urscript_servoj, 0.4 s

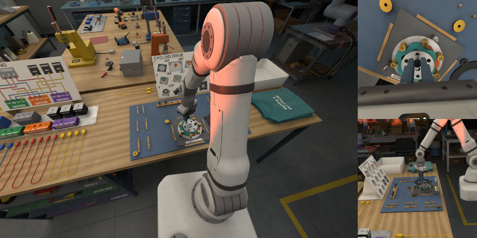R joints -6 22 125 0 33 -36, 477 42 100, 0 0 -100, 66 -75 0, 12. Torso joints 544. Base. Head -6 52. Camera -2 142 708, 61 -7 -79, -11 -99 0
servoj([-0.1004, 0.3791, 2.1793, -0.0003, 0.5823, -0.6253])
rq_move(226)
set_torso([0.544])
set_base([0.000, 0.000, 0.0000])
set_head([-0.1124, 0.9056])

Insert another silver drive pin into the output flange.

servoj([-0.1010, 0.3818, 2.1826, 0.0008, 0.5745, -0.6168])
rq_move(255)
set_base([0.000, 0.000, -0.0002])
